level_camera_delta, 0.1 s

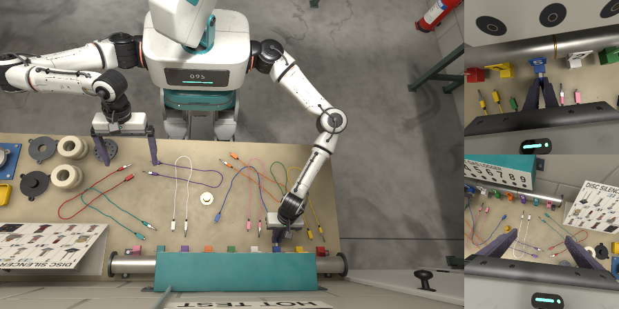R -230 835 253, 2 89 -45, -100 0 -4, 128. L 283 1146 38, 0 91 -41, -100 0 0, 12. Base. Camera 1214, 9 94 32, 100 -9 0

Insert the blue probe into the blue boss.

R500501498500500500500 L501500488497500500491 B500500500
